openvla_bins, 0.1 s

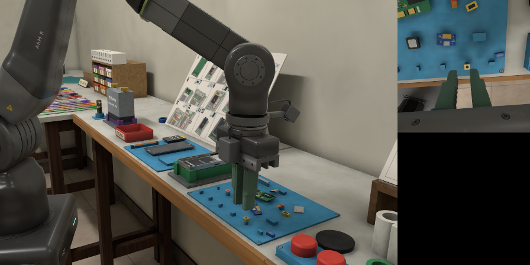R 77 115 662, -1 96 27, 52 24 -82, 16. Camera 333, 0 -96 -27

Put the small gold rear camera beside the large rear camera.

128 129 128 128 128 128 37
